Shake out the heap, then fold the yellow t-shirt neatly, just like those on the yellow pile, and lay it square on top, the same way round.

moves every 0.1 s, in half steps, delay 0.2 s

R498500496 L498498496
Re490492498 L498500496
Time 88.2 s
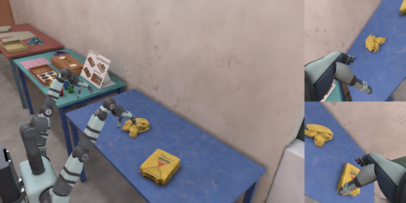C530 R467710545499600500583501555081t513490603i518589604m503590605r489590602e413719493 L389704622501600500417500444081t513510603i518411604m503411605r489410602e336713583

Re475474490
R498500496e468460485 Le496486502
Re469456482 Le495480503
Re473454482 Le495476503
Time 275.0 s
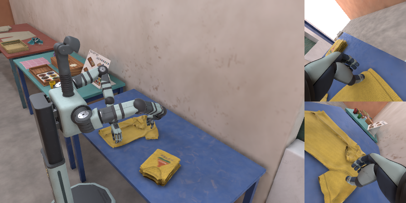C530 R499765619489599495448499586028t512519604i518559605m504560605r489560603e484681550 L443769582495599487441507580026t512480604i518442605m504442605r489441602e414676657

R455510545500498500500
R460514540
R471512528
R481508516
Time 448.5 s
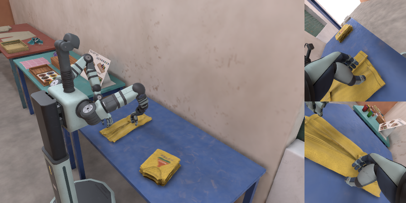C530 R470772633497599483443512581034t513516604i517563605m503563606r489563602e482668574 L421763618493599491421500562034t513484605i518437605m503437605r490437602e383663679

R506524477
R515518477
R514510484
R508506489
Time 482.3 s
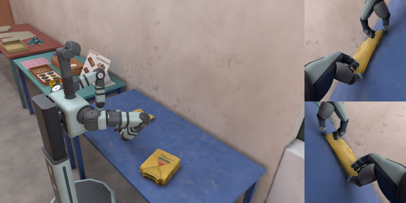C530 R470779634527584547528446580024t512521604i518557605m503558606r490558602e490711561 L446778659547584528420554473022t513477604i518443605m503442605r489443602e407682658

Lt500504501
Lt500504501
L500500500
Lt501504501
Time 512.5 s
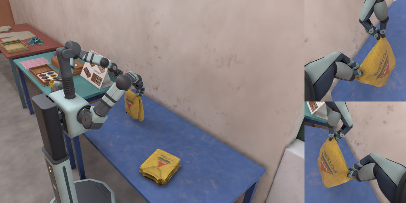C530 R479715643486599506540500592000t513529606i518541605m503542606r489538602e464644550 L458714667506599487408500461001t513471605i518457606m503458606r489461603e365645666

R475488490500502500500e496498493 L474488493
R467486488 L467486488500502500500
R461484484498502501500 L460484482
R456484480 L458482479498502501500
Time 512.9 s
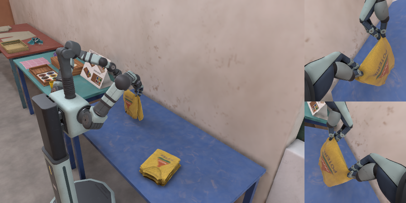C530 R476714642486599506540500592000t513529606i518541605m503542606r489538602e463644548 L455713666506599487408501461001t513471605i518457606m503458606r489461603e361645666

R454484476500502500500 L457484477498502501500
R455486473500504500500 L456486475501504502500
R456486471e493496477 L455486473
R455488469e504504473 L456488471
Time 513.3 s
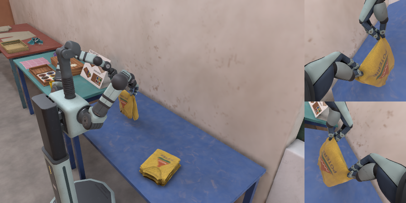C530 R467710638486599506542500591000t513529606i518541605m503542606r489538602e459641544 L446709662506599486407500463001t513471605i518457606m503458606r489461603e353642665

R454490467e508508471 L456488466e462502505
R454490463e512510471 L454488463e466512517
R453488461e517514471 L453490461e471516522
R454490458e518518473 L454492458e476516519
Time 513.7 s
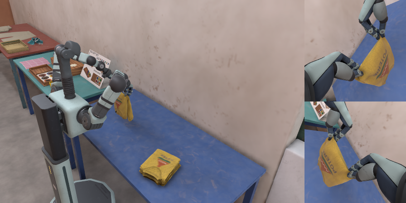C530 R457708632486599506543500590000t513529606i518541605m503542606r489538602e459641538 L437707656505599487407500464001t513471605i518457606m503458606r489461603e344642664

R456492457e519518475 L458492456e482516518
R462494461e517516480 L464492460e488514515
R469496466e512512485 L470494468e492510511
R479498477e511510490 L479496477e496508509
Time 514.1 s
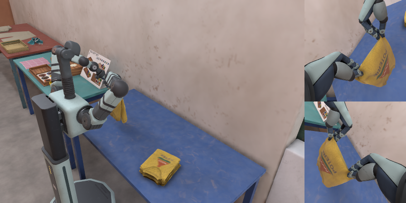C530 R448706623486599507543500590000t513529606i518541605m503542606r489538602e462644531 L427705647506599487407500464001t513471605i518457606m503458606r489461603e338645668

R487498487e509506495 L486498485e499506507
R492498493e504504500
R496498497e503500501
hold
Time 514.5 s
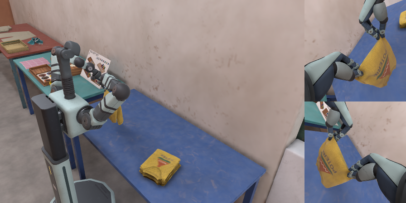C530 R443705618486599507543500590000t513529606i518541605m503542606r489538602e464647529 L423704642505599487407500464001t513471605i518457606m503458606r489461603e337647670

hold
hold
hold
L498498496
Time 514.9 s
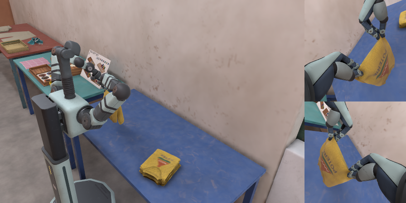C530 R443705618486599506543500590000t513529606i518541605m503542606r489538602e464647529 L423705642505599487407500464001t513471605i518457606m503458606r489461603e337647670

hold
hold
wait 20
B499498500
B497493502
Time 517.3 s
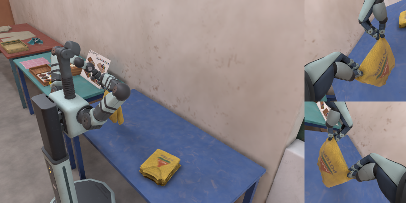C530 R443705618486599506543500590000t513529606i518541605m503542606r489538602e464647529 L423704642505599487407500464001t513471605i518457606m503458606r489461603e337646670

B495487503
B493480504
B491474505
B488468507
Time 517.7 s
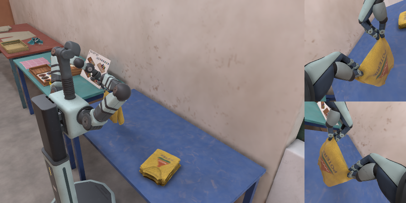C530 R444705615486599506542500591000t513529606i518541605m503542606r489538602e466647527 L423705639505599486407500463001t513471605i518457606m503458606r489461603e338646667

B486462508
B485457510
B483452511
B481448511
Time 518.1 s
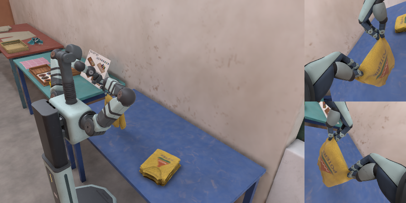C530 R449705602486599506540500592000t513529606i518541605m503542606r489538602e472647515 L428704625506599487408500461001t513471605i518457606m503458606r489461603e342646653

B480444512
B479441513
B477437513
B476435514
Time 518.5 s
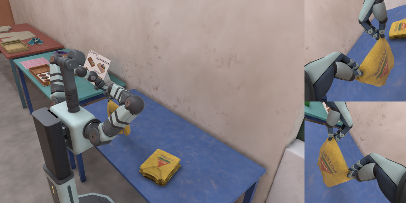C530 R458705582486599505537500593000t513529606i518541605m503542606r489538602e484647497 L436704605506599487409500458001t513471605i518457606m503458606r489461603e348646631

B476433515
B476432515
B476432514
B476432514
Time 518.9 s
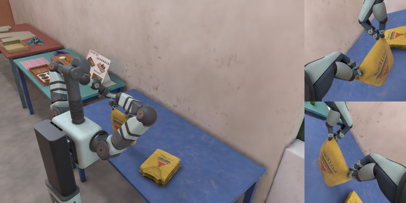C530 R470705558486599505533500594000t513529606i518541605m503542606r489538602e499647475 L447704579507599487411500454001t513471605i518457606m503458606r489461603e358646602

B476432515
B476433515
B477436514
B478439513
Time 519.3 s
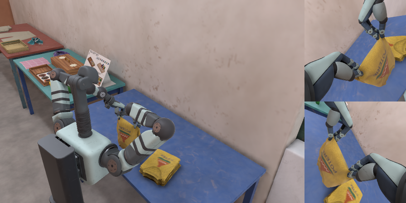C530 R483705534485599504529500596000t513529606i518541605m503542606r489538602e516647452 L459704554507599487413500450001t513471605i518457606m503458606r489461603e369646573

B478441513
B480444512
B482448511
B483453510
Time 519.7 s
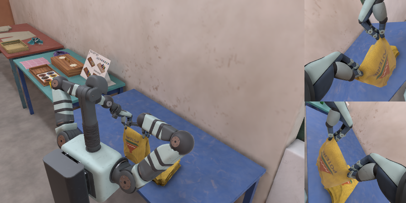C530 R496705512485599504525500597000t513529606i518541605m503542606r489538602e532647432 L471704532507599488415500447001t513471605i518457606m503458606r489461603e381646546

B484459509
B486464508
B489469507
B491475505
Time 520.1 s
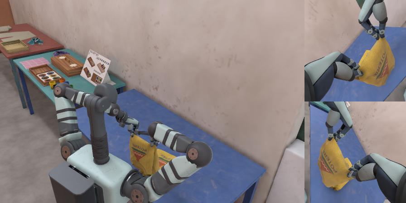C530 R506705496485599503522500598000t513529606i518541605m503542606r489538602e545647416 L481704515508599488417500444001t513471605i518457606m503458606r489461603e390646526

B493482504
B496488503
B498494501
hold
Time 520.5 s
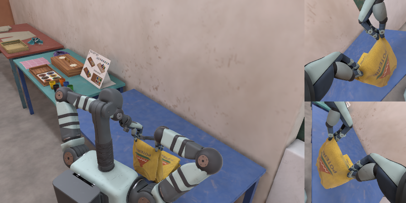C530 R512705489485599503520500598000t513529606i518541605m503542606r489538602e552647408 L486704507508599488418500443001t513471605i518457606m503458606r489461603e396647516

hold
hold
hold
hold
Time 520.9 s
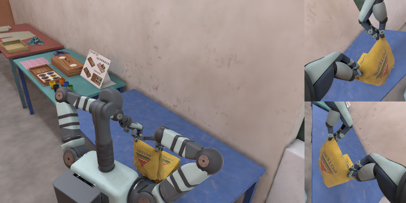C530 R511705489485599503520500598000t513529606i518541605m503542606r489538602e553647407 L486705507508599488418500443001t513471605i518457606m503458606r489461603e396647514

hold
hold
hold
hold
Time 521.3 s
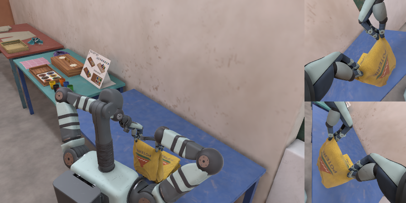C530 R512705488485599503520500598000t513529606i518541605m503542606r489538602e553647407 L486704507508599488418500443001t513471605i518457606m503458606r489461603e396646514

hold
hold
hold
hold
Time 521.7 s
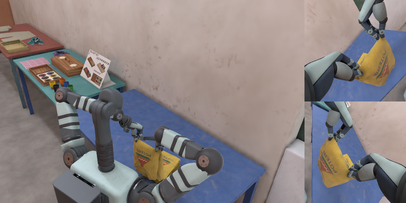C530 R512705488485599503520500598000t513529606i518541605m503542606r489538602e553647407 L486704507508599488418500443001t513471605i518457606m503458606r489461603e396646514

hold
hold
hold
hold
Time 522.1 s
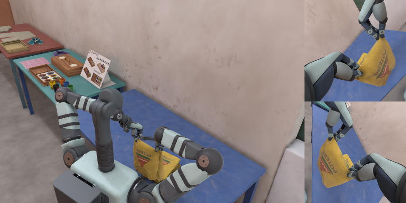C530 R512705488485599503520500598000t513529606i518541605m503542606r489538602e553647407 L486704507508599488418500443001t513471605i518457606m503458606r489461603e396646514

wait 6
Li496527484
hold
hold
hold
hold
hold
R498500496498500501500e509506509 L498500496498500501500e505506511
R497502495496500502500e513510512 L497502495496500502500e508510516
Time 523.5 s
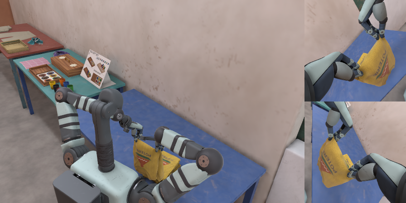C530 R512705488485599503520500598000t513529606i518541605m503542606r489538602e553647407 L486704507508599488418500443001t513471605i518457606m503458606r489461603e396646514

R498506496495500503500e511510512 L497504495495500503500e507510514
R497508495493500504500 L496506493493500504500e507508510
R495508491494500505500 L495508491492500506500
R495510491492500506500 L495512489492500506500
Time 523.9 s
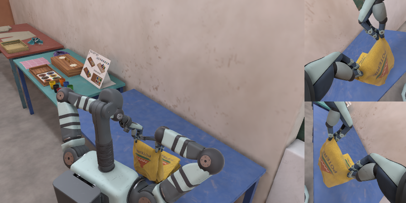C530 R511706488484599501520503598000t513529606i518541605m503542606r489538602e555648409 L486705506507599486418497443001t513471605i518457606m503458606r489461603e397648517

R495514491490500507500 L495514491490500507500
R496518493488500508500 L496518493487500509500
R498520496487500509500 L497520495486500507500
R499524498488500508500 L498522496487498506500
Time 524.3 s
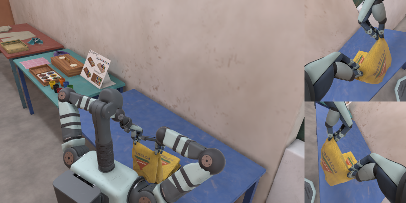C530 R510708486479598494520510597000t513529606i518541605m503541606r489538602e556649410 L485708504502598479418490444001t513471605i518457606m503458606r489461603e399649518

R499526498491500505500 L499526498492498506500
R499530498493500504500 L499530498494500505500
R500532500493500504500 L499532498493500504500
R501532502496500504500 L500532500495500503500
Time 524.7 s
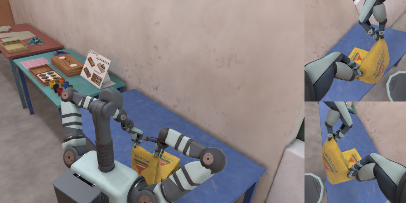C530 R510713486474596486519519596000t513529606i518541605m503541606r489538602e558651413 L485713504497596471419481444001t513471605i518457606m503458606r489461603e401651521

R502530504496500504500 L501530502495500503500
R502526504495500503500 L502526504495500503500
R505522509496500502500 L505522509495500503500
R512518519496500502500 L512516519
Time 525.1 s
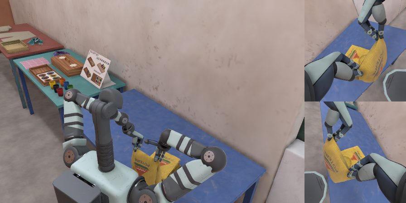C530 R511721486471594482519524595000t513529606i518541605m503541606r489538602e560653417 L485720504495594466420476445001t513471605i518457606m503458606r489461603e403653524

R522514529496500502500 L520514530499500503500
R528512542 L527512540497500504500
R532512546499500503500 L531512547496500502500
R530512546497500504500 L531514547498500501500
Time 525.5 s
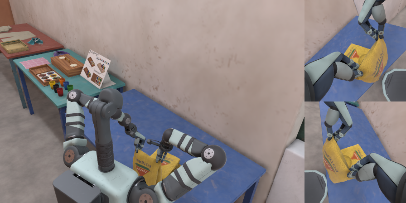C530 R513725490470593479518527594000t513529606i518541605m503541606r489538602e561655421 L488724508493593464420473446001t513471605i518457606m503458606r489461603e407655526

R528514542496500502500 L528516542496500502500
R526518538496500502500 L526518538496500502500
R523520537496500502500 L523518537495500503500
R522520536495500503500 L522520534495500503500
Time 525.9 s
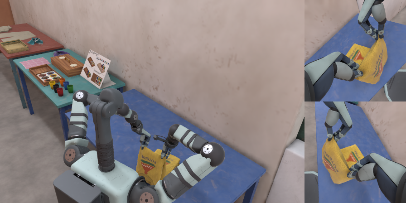C530 R520728500468592477517530594000t513529606i518541605m503541606r489538602e561657428 L494727518491592461421470447001t513471605i518457606m503458606r489461603e413658529

R521518532 L520520530496500502500
R518518527496500502500 L518518527497500504500
R515514521497500504500 L515514521
R513512516 L511512517498500501500
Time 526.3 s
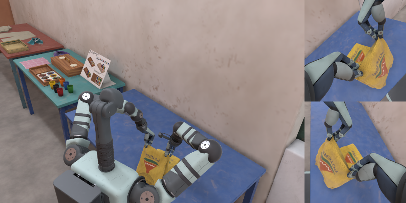C530 R525732508466590473517533593000t513529606i518541605m503541605r489538602e560660435 L500732526489590458421466448001t513471605i518457606m503458606r489461603e419661531

R508510512498500501500 L506510513
R505506509 L504506507498498501500
R502502504 L502502504
R500500500
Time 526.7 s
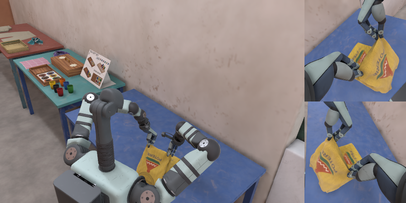C530 R528736513465589472516536592000t513529606i518541605m503541605r489538602e560662439 L502735531488589457422464449001t513471605i518457606m503458606r489461603e423663532

L501500497
hold
hold
hold
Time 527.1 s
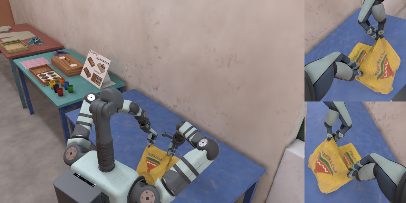C530 R529736513464589472516536592000t513529606i518541605m503541605r489538602e560662440 L503735531488589456422464449001t513471605i518457606m503458606r489461603e423663532

L497498499
hold
R500500500 L500500500
R503504505498500501500 L503504505498502501500
R508510512496500502500 L508510512496502502500
R513518521495500503500 L513518522495500503500
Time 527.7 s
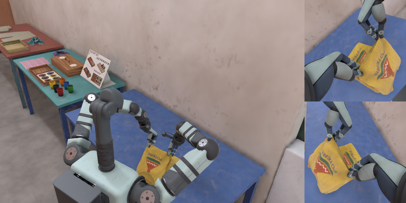C530 R529736514464589471516536592000t513529606i518541605m503541605r489538602e560662440 L503736532488589456422464449001t513471605i518457606m503458606r489461603e424663532

R519524529496500504500 L517524529494498505500
R522528534494500505500 L522530536494500505500
R524530535491500505500 L523532537493500504500
R522532536491500505500 L522532536491500505500
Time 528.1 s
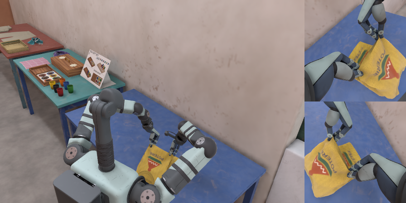C530 R532741519462587468515540591000t513529606i518541605m503541605r489538602e559665445 L506740537485587452423459450000t513471605i518457606m503458606r489461603e429666533

R520532535494500505500 L522532534492500506500
R521534532494500505500 L521534532492500506500
R521532528491500505500 L519532529492500506500
R518530527491500505500 L518530527492500506500
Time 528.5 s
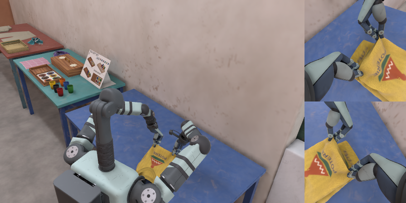C530 R537748527458583463513546588000t513529606i518541605m503541605r489538602e555671455 L512747545481583447425453454001t513471605i518457606m503458606r489461603e439672533

R514526524493500504500 L516528523493500504500
R514524520493500504500 L513524521495500503500
R513522518496500504500 L511522517495498503500i496527484
R510518515497500504500 L510518515497498504500
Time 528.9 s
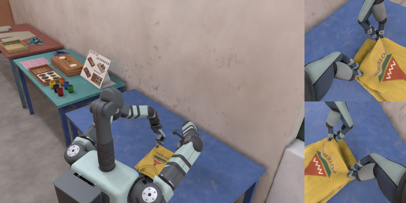C530 R541754533455579457511552585000t513529606i518541605m503541605r489538602e550678465 L516754551478578442427448457000t513471605i518457606m503458606r489461603e450680532

R508514512496500502500 L508514512497500504500
R506510508 L506510508
R502506504498500501500 L502506504498500501500
R500502500 L500502500
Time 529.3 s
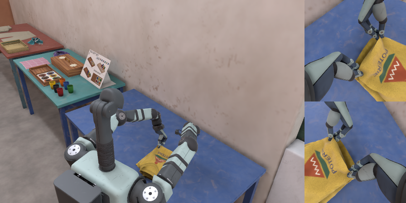C530 R543758537454576455510555583000t513529606i518541605m503541605r489538602e545685471 L518758555476576440428444458000t513471605i518457606m503458606r489461603e458687529

hold
R498500496 L496500497
hold
R498498496498500501500 L496500497498500501500
R498498496
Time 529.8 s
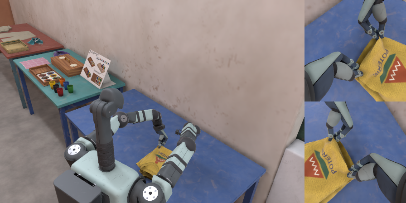C530 R544759537453576454510555583000t513529606i518541605m503541605r489538602e544687472 L519759556476576439428444458000t513471605i518457606m503458606r489461603e460690528

hold
hold
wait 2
L496498496
hold
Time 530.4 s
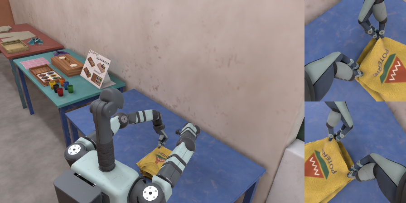C530 R544759537453575454509556582000t513529606i518541605m503541605r489538602e543688473 L519759556476575439429443459000t513471605i518457606m503458606r489461603e461690528

R497498495 L496498496
hold
hold
hold
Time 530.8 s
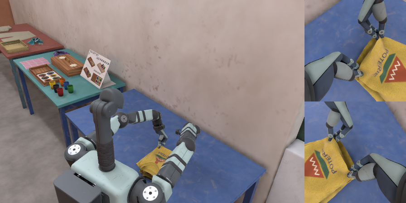C530 R544759537453575454509556582000t513529606i518541605m503541605r489538602e543688473 L518759555476575439429443459000t513471605i518457606m503458606r489461603e460690528

R499500498 L497498499
R500500500 L498498501
R504502503 L501502502
R504502503 L502504504
R502504504 L503506505
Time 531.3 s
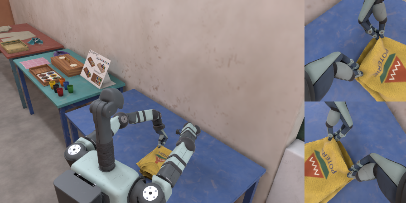C530 R544759538453575454509556582000t513529606i518541605m503541605r489538602e543688473 L519759556476575439429443459000t513471605i518457606m503458606r489461603e461690528

R502506504 L504506503
R502510504 L502508504
R501510502 L501510502
R502508499 L497508499
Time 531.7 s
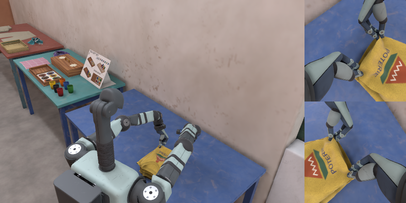C530 R545761540453575454509556582000t513529606i518541605m503541605r489538602e541691475 L520760558476575439429443459000t513471605i518457606m503458606r489461603e463694526

R501504497 L496504497
R498502496 L496502497
hold
hold
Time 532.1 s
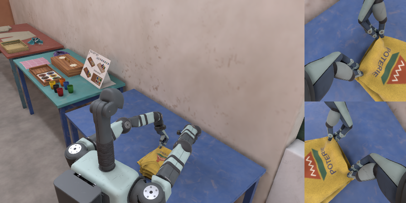C530 R546762540453575454509556582000t513529606i518541605m503541605r489538602e540694476 L521762559476575439429443459000t513471605i518457606m503458606r489461603e464697526

hold
Rt505541476i496478488m501490494r500502501 Lt505461477i497524487m501511493r500498500
Rt502522490i499495497m500503498r499511502 Lt502479490i499505497m500498497r500493500
Rt500496498i500516501m500515500r499518501 Lt500504499i500487500m500485500r499479500
Rt499485499i500522500m500517500r500522500 Lt500515500i500481501m500484500r499478500
Rt499480500i499521499m501517500 Lt500519500i499481498m500483499r500485500
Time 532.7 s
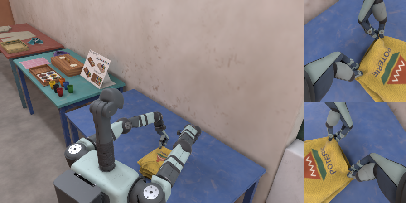C530 R546763540453575454509556582000t513531605i519544606m503545605r489545603e540695476 L521762559476575439429443459002t513470604i518455606m503454605r489456603e465698526

Rt499486500i499511499m500511500r501509499 Lt500514500m500490499r501492499
Rt500495500i499503500m500505500 Lt500504500i500496499m500495500
Rt500500501i500499500
Rt500501500
